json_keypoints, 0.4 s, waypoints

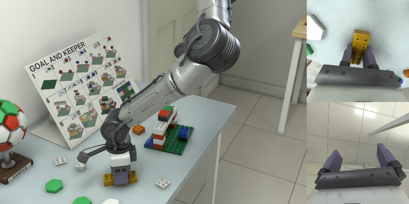R -101 -195 684, -37 36 -85, 37 90 22, 94. L 339 477 772, 0 0 -100, -1 -100 0, 31. Base. Camera 393 1302 1492, -16 -85 -50, -98 19 -1
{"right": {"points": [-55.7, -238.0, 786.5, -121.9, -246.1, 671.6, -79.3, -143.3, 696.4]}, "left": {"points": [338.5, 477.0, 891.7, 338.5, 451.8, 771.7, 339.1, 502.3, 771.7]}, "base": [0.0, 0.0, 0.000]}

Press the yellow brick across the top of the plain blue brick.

{"left": {"points": [332.9, 472.7, 932.9, 333.5, 462.5, 812.9, 332.2, 483.3, 813.0]}, "base": [-0.1, -0.1, 0.000]}
